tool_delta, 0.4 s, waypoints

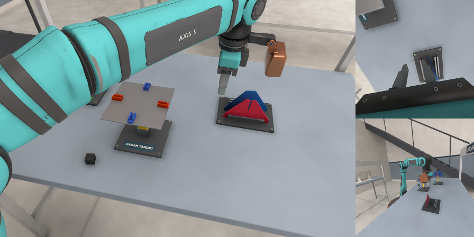R 131 408 520, -3 100 0, 20 0 98, 35. Base. Camera 557, 1 72 69, 100 -1 0

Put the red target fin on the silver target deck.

R407520533500497499500 B500500500
